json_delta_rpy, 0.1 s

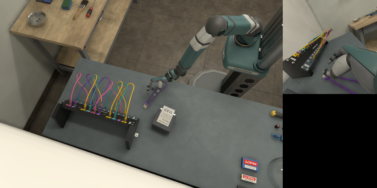R 526 478 929, 13 92 -36, 99 -15 -2, 12, tips 15 27 124, 15 65 125, 7 44 74. Base. Camera 381 933 2090, 16 -34 -93, -95 -31 -5

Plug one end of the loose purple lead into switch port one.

{"arm": {"position": {"x": 2.9, "y": -0.5, "z": -12.6}, "grip": 0.12}}
